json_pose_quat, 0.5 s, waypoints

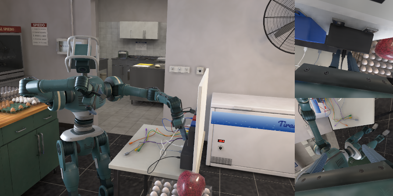R 418 -114 412, -48 61 -62, 35 -52 -78, 110. L 681 293 206, 28 21 -94, 59 -81 -1, 23. Base. Camera 1606 -738 771, -75 61 -24, 63 78 2
{"right": {"position": [0.418, -0.114, 0.412], "rotation": [0.407, -0.857, -0.276, 0.152], "gripper": 0.110}, "left": {"position": [0.681, 0.293, 0.206], "rotation": [0.060, -0.936, -0.302, -0.167], "gripper": 0.023}, "base": [0.000, 0.000, 0.000]}

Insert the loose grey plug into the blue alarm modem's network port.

{"right": {"position": [0.419, -0.114, 0.412]}, "left": {"position": [0.615, 0.243, 0.226], "rotation": [0.041, -0.965, -0.192, -0.174], "gripper": 0.026}}
